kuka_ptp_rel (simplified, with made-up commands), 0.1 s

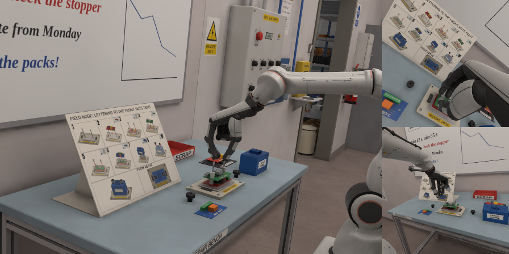R joints -17 -20 117 -28 55 8, 510 119 144, 1 1 -100, 100 0 1, 14, tips 22 50 176, 33 85 178, 9 86 177, -14 57 93, -30 55 84. Torso joints 358. Base. Camera -67 1358 513, 48 -85 -21, -85 -51 10

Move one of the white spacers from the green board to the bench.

PTP_REL {A1 3.81, A2 0.27, A3 -0.47, A4 3.49, A5 -0.78, A6 -5.29}
GRIP(0.0)
SET_thumb({thumb_x 1.0, thumb_y 10.9, thumb_z -3.3})
SET_index({index_x -1.3, index_y -5.5, index_z -2.3})
SET_middle({middle_x -0.7, middle_y -5.6, middle_z -2.3})
SET_ring({ring_x 0.1, ring_y 1.0, ring_z -3.4})
SET_little({little_x -0.6, little_y 1.0, little_z -2.6})
